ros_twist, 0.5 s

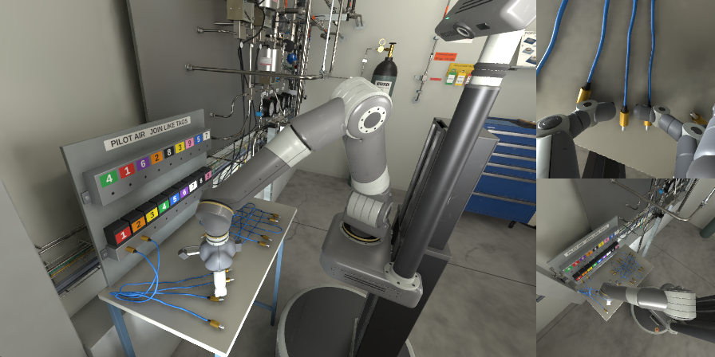R 418 332 741, 4 -5 -100, 63 -77 7, 23, tips 0 -25 158, 30 125 157, 0 21 160, -30 121 160. Camera 97 750 1353, 36 -82 -45, -90 -43 6

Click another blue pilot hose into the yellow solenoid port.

twist: {linear: {x: 0.000, y: 0.000, z: -0.010}, angular: {x: 0.00, y: 0.00, z: 0.00}}
gripper: {position: 0.008}
thumb: {thumb_x: 0.000, thumb_y: 0.010, thumb_z: -0.001}
index: {index_x: 0.000, index_y: 0.000, index_z: 0.000}
middle: {middle_x: 0.000, middle_y: -0.015, middle_z: -0.001}
ring: {ring_x: 0.000, ring_y: 0.000, ring_z: 0.000}
